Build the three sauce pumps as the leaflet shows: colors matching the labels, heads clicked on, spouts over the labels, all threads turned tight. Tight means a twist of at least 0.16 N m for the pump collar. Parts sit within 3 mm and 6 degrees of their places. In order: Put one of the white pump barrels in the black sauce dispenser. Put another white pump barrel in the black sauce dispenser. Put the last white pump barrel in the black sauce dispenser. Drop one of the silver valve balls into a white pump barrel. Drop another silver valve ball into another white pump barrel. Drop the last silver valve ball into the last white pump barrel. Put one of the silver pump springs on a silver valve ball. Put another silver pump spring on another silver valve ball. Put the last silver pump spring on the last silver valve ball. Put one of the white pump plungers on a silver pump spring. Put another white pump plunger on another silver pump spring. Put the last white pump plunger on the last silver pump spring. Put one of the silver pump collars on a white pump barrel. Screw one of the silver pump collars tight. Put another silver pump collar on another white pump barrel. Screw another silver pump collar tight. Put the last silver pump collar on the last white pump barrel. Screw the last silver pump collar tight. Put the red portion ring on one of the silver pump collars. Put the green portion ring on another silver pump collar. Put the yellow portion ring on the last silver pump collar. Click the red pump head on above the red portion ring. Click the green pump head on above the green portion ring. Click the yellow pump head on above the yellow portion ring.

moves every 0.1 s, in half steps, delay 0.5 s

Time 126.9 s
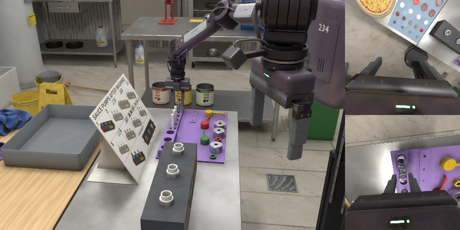C525 R501680659500600500599500486021e550567617 L542575390500600500469500595110e618502396

R503496499
R501480498
R501460498
R502430497
R505408489
R505406465
R504416441
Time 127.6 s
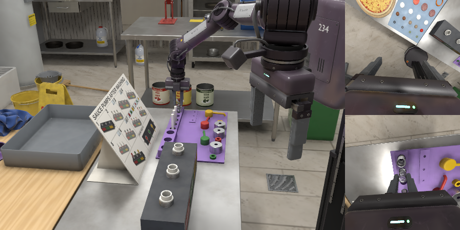C525 R501679659500600500599500486021e551566617 L542575390500600500469500595110e618502396

R501432418
R500450406
R498466397
R500476394
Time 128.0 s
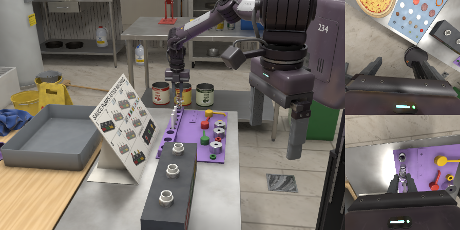C525 R501662656500600500599500485021e560559623 L542575390500600500469500595110e618502396

R501482392
R500486394
R500488394
R501490392
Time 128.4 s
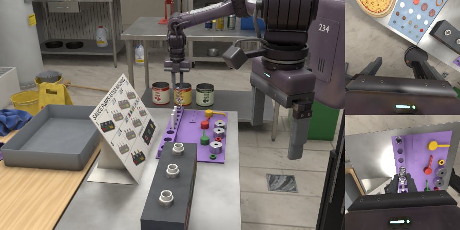C525 R500651639500600500599500486021e570558627 L542575390500600500469500595110e618502396

R498490393
R498490393
R500490394
R502488395
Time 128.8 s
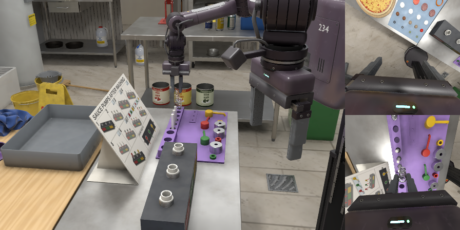C525 R500648616500600500599500485021e569558626 L542575390500600500469500595110e618502396

R502488395
R500490394e435486464 Le493500500
R498490393
R497488395
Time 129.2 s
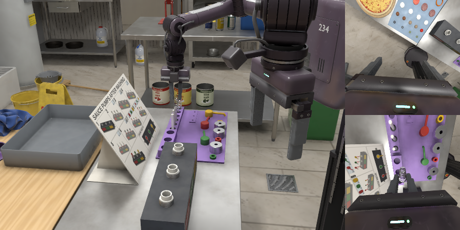C525 R499646590500600500599500485021e561557624 L542575390500600500469500595110e618502396

R502492395
R502490395e433486437
R500490394e432468425
R499488396e436464418
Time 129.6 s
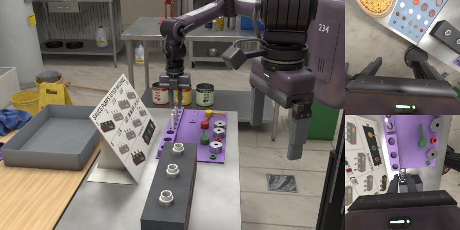C525 R498644566500600500599500485021e548555616 L542575390500600500469500595110e618502396

R499488396e442468412
R500490394e448472409
R499490396e456478407
R501492397
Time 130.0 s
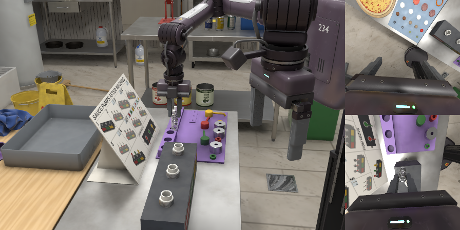C525 R498642546500600500599500486021e534551603 L542575390500600500469500595110e618502396

R499496398
R500502406
R501514434
R501522468
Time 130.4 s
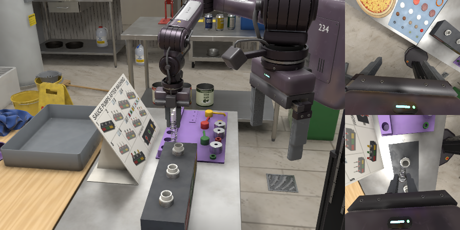C525 R497640522500600500599500486021e522544584 L542575390500600500469500595110e618502395

R503516492
R502504501
hold
hold
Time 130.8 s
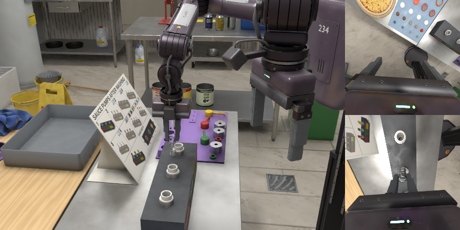C525 R497641499500600501599500485021e517546566 L542575389500600500469500595110e618502396

R501504503
R501512503
R501516503
R501518503
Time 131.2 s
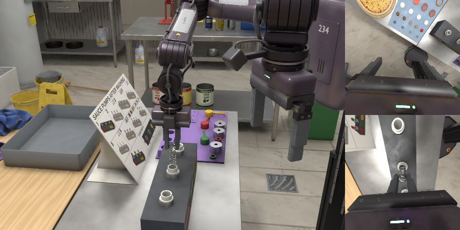C525 R497643498500600500599500485021e517547564 L542575390500600500469500595110e618502396

R501526503
R501538503
R502546504e497518486
R502548504
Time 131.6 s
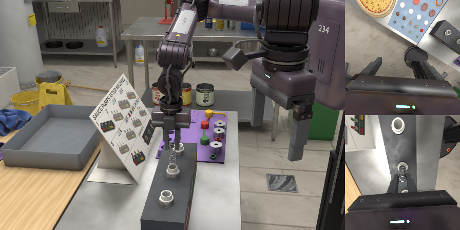C525 R497646498500600500599500486021e517549564 L542575389500600500469500595110e618502396

R502536501
R502522501500500500512
R501508503
hold
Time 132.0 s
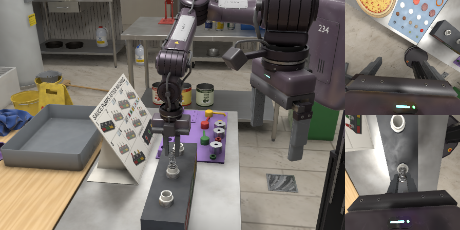C525 R497654498500600500599500486021e516552562 L542575389500600500469500595110e618502396

hold
hold
hold
R502500501
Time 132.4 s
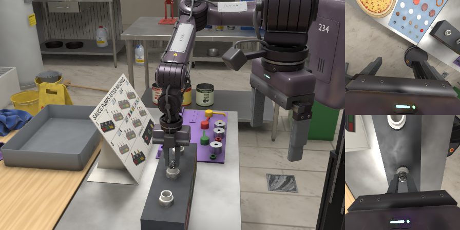C525 R497659498500600500599500485021e516555561 L542575389500600500469500595110e618502395

R503498502499500502503
R503482507
R502466515
R503460544
R504462580
R505476602
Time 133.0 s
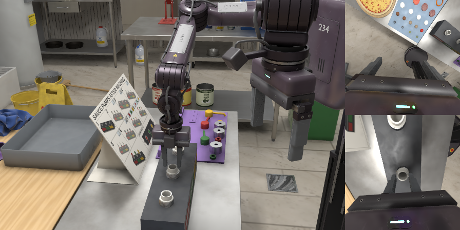C525 R497660498500600500599500486033e516555561 L542575389500600500469500595110e618502395

R506496612e528490583
R506508612
R505512609
R506514607
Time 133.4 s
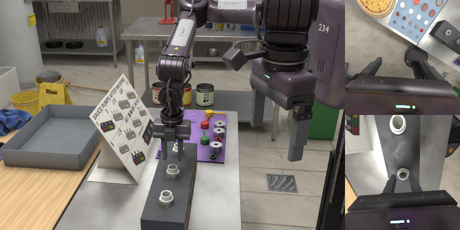C525 R497653504499600500599500486036e518551572 L542575389500600500469500595110e618502395

R506514607
R506514607
R506514607
R505514609
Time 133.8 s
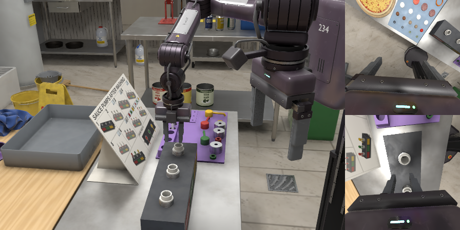C525 R498653531500600499599500485036e526550592 L542575390500600500469500595110e618502396

R505514609
R506514607
R506514607
R506514607
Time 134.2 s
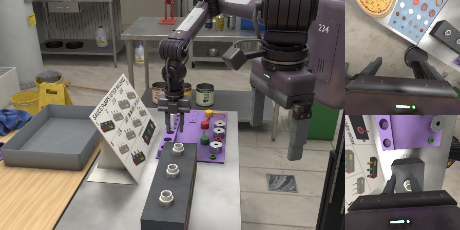C525 R499655552500600499599500486036e538553608 L542575390500600500469500595110e618502395

R505514606
R505512606
R505512606
R507514606
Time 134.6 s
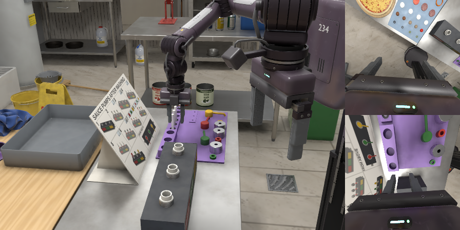C525 R500659579500600499599500486036e552556619 L542575390500600500469500595110e618502396

R506512607
R505512606
R506512605
R506512605
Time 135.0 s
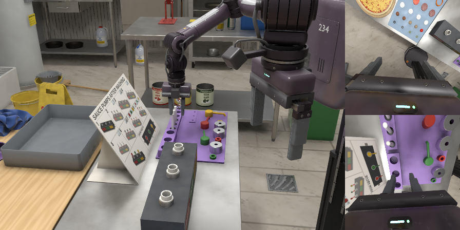C525 R500662600500600499599500486036e563558624 L542575390500600500469500595110e618502396

R506512605
R507514606
R506514607
R505512606
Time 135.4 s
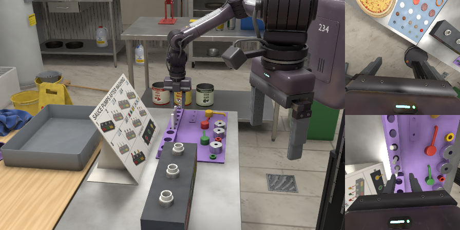C525 R501666627500600499599500486036e566559625 L542575390500600500469500595110e618502396

R505510602
R505508579e453544469
R503504552e467544473
R505500526e480528483
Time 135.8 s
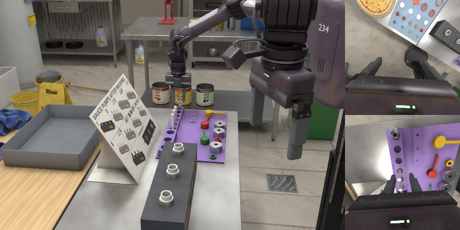C525 R502669648500600499599500486036e560560623 L542575390500600500469500595110e618502396

hold
hold
hold
hold
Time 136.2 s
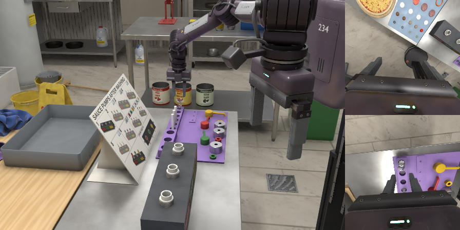C525 R502672668500600499599500486036e550567617 L542575390500600500469500595110e618502396

hold
R504498498
R504496493
hold
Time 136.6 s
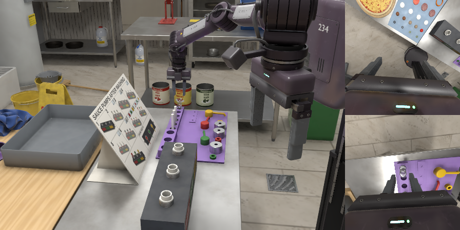C525 R502672670500600499599500486036e549568616 L542575390500600500469500595110e618502395

hold
hold
hold
R504514498
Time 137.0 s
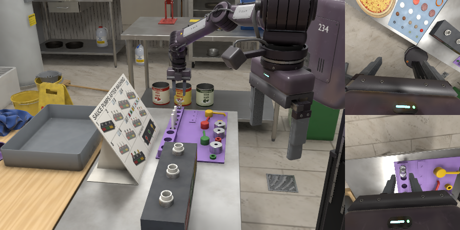C525 R503672669500600500599500486036e550568616 L542575390500600500469500595110e618502395

R502530497
R502536497
R502534497
R503520499
hold
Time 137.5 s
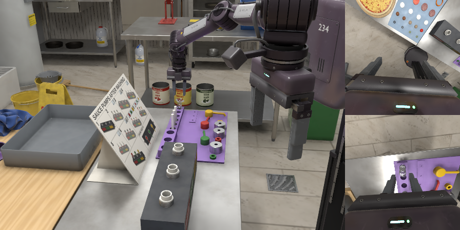C525 R503673669500600500599500485036e550569616 L542575390500600500469500595110e618502395

hold
R504496498502500501479
hold
hold
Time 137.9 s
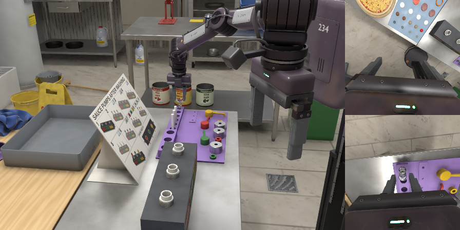C525 R502680669500600499599500486036e548575613 L542575390500600500469500595110e618502395

hold
hold
hold
hold
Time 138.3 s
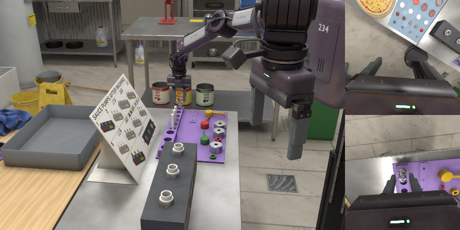C525 R503680669500600500599500485036e548574614 L542575390500600500469500595110e618502395

hold
R504480498500500500490
R502458497
R502430497
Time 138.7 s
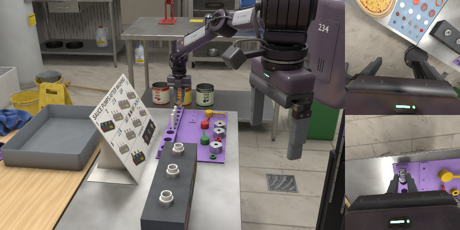C525 R503680669500600500599500485021e548574614 L542575390500600500469500595110e618502395

R504410490
R506406468
R506418440
R504436418498500499500
R502452405
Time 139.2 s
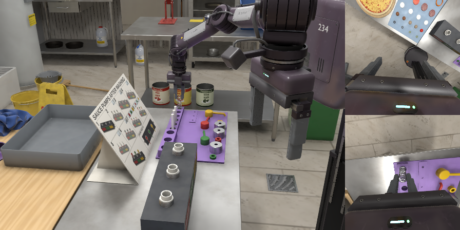C525 R502672669499600500599501486021e550567617 L542575390500600500469500595110e618502395

R499466398
R499476396
R502484395
R502488395
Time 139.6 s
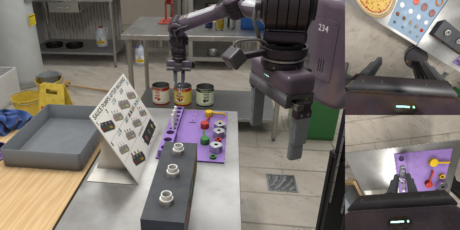C525 R503654655499600500599501486021e564558625 L542575390500600500469500595110e618502395

R502490395
R502492395
R502494395
R503494393
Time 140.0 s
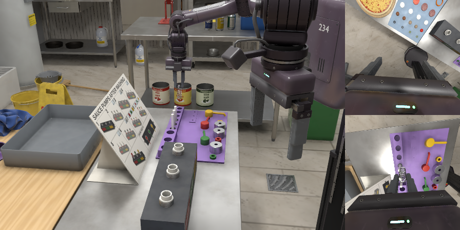C525 R502649632500600500599500485021e572558627 L542575390500600500469500595110e618502396

R503492393
R502490395
R501492397
R502492395
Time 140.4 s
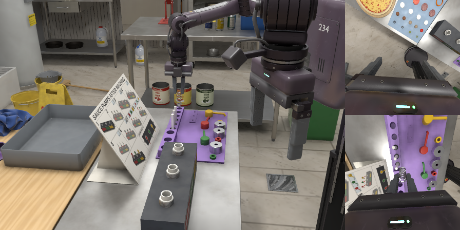C525 R502648609500600500599500485021e571557627 L542575390500600500469500595110e618502396

R502492395e438492471 Le494500501
R500492394
R499490396
R503494396
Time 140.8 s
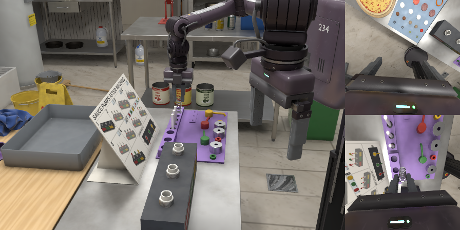C525 R502647589500600500599500485021e563557624 L542575390500600500469500595110e618502396

R501492397
R502492395
R503494396e432482432
R501494404e435472422
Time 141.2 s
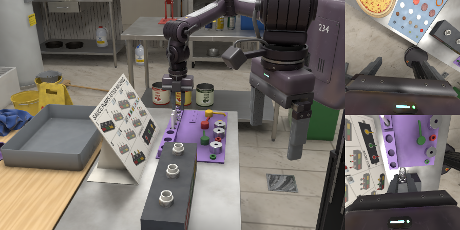C525 R502645563500600500599500485021e550555617 L542575390500600500469500595110e618502396

R500492427500500500500e454474441
R502494454e470480453
R504496479
hold
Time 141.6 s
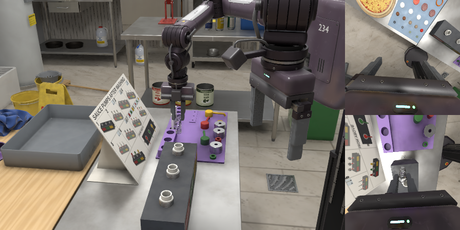C525 R502644543500600500599500485021e535553605 L542575390500600500469500595110e618502396

hold
R501500503
hold
hold
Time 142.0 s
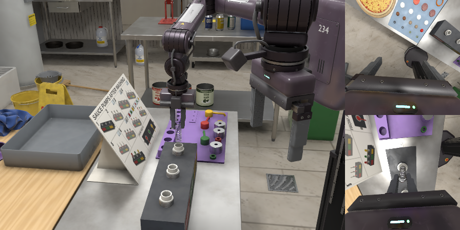C525 R501643531500600500599500485021e528549595 L542575389500600500469500595110e618502396

hold
hold
hold
R503504502
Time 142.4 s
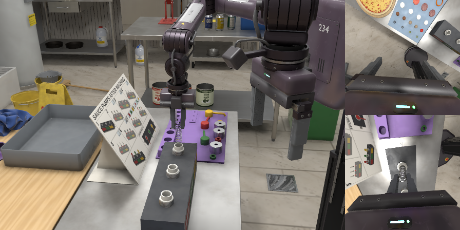C525 R501643531500600500599500485021e528549595 L542575390500600500469500595110e618502396

R504512500
R503516499
R502518501
R502526501
R502538501
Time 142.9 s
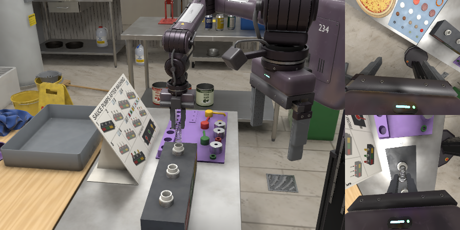C525 R502644531500600500599500485021e528549595 L542575390500600500469500595110e618502396

R502546501
R503548502
R502536501
R502522501500500500512
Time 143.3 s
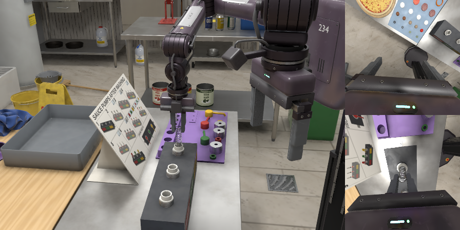C525 R502649531500600500599500485021e527551594 L542575390500600500469500595110e618502396

R502510501
hold
hold
hold
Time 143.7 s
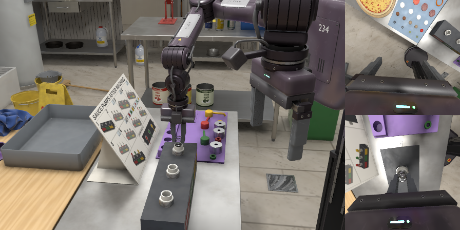C525 R502658531500600500599500485021e526555593 L542575390500600500469500595110e618502396

hold
hold
hold
hold
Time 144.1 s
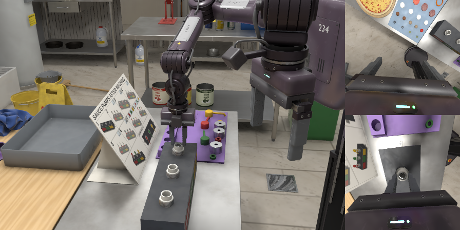C525 R502660531500600500599500485033e526556592 L542575390500600500469500595110e618502396

hold
R501498503
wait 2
R503500502
hold
R502496501500500500495
R502480501e499488497
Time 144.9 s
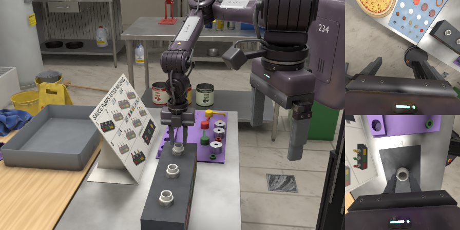C525 R501660532500600500599500485033e526556592 L542575390500600500469500595110e618502396

R502464508e505478508
R500464542
R498474579
R495494603
R494512609
R492520608
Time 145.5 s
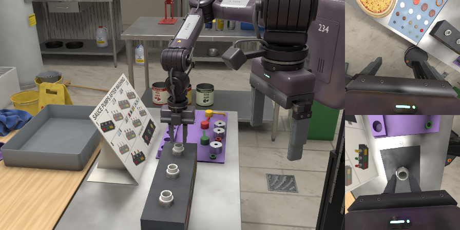C525 R501655533500600500599500485031e527554594 L542575389500600500469500595110e618502395

R494522605
R494522605
R496520606
R494520605
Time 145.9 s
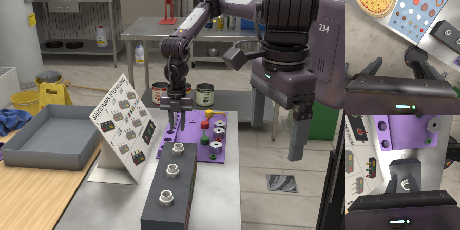C525 R500654552500600500599500485028e538554608 L543575390500600500469500595110e618502395

R493520606
R495520607
R494518605
R493518602
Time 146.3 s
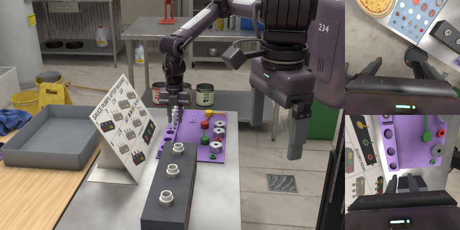C525 R498659576501600500599499485028e549556617 L542575390500600500469500595110e618502395

R494518597
R497514576
R499508551
R500502523
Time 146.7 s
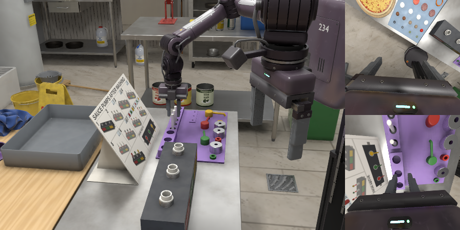C525 R496665602501600500599499485028e557558622 L542575390500600500469500595110e618502395

hold
hold
hold
hold
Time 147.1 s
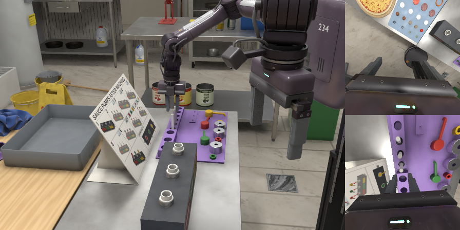C525 R495668617500600500599500485028e558558622 L542575390500600500469500595110e618502395

R502496497
hold
hold
R504498498
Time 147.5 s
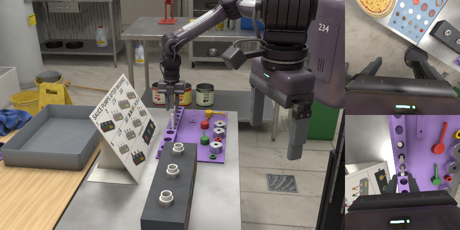C525 R495668617500600500599500485028e558558622 L542575390500600500469500595110e618502395

hold
R503500499
R503508499
R504518498
R502530497
R504536498
R503532499
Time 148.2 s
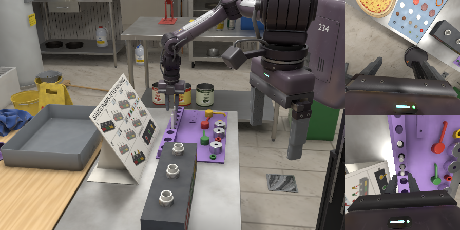C525 R495668617500600500599500485028e558558622 L542575390500600500469500595110e618502395

R503524499
R503512499
hold
hold
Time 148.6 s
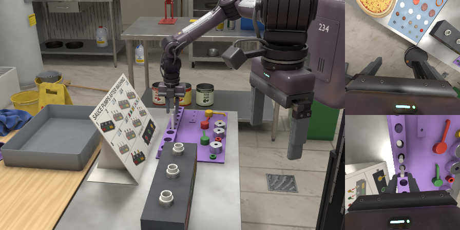C525 R495674617500600500599500485028e555560620 L542575390500600500469500595110e618502395

R503496499499500502472
hold
hold
hold
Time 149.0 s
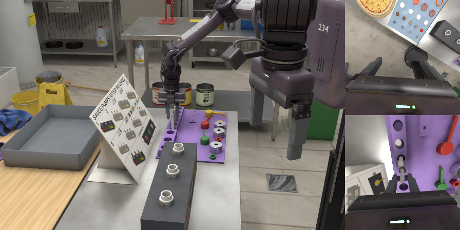C525 R495678617500600500599500485028e553561619 L542575390500600500469500595110e618502395

hold
hold
hold
hold
